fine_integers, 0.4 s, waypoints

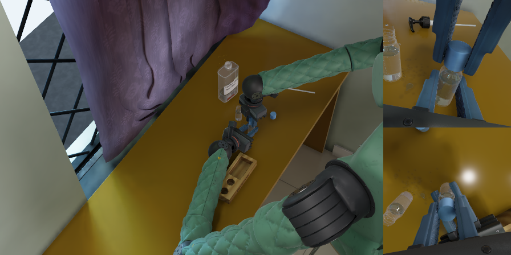R 688 -85 82, 0 0 -100, -100 4 0, 22. L 689 -89 33, 22 -92 -31, -97 -23 0, 24. Base. Camera -255 763 1860, 49 -30 -82, -58 -81 -5
68807,-8505,8243,-21709,22665,51,2209,68894,-8918,3252,16389,-12935,11846,2388,0,0,0

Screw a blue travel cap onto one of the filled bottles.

68824,-8467,8209,-9545,29895,63,0,68896,-8844,3178,16387,-12908,11870,0,0,-4,0
